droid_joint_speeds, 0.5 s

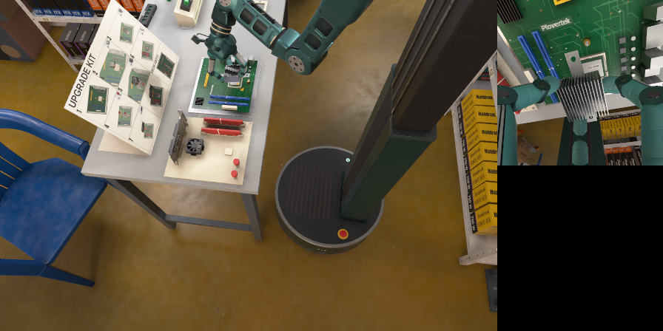R joints 29 13 96 39 -102 118, 425 -117 91, -12 5 -99, -68 -73 5, 57, tips 0 -37 152, 31 18 152, -32 18 152. Torso joints 823. Base. Camera 158 593 968, 15 -39 -91, -98 -18 -9

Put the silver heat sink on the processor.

[0.10, -0.13, -0.02, 0.04, 0.23, -0.28, 0.71, 0.000, 0.000, 0.000, 0.002, -0.003, 0.000, 0.000, -0.002, 0.000, 0.000, 0.000, 0.000, 0.000]
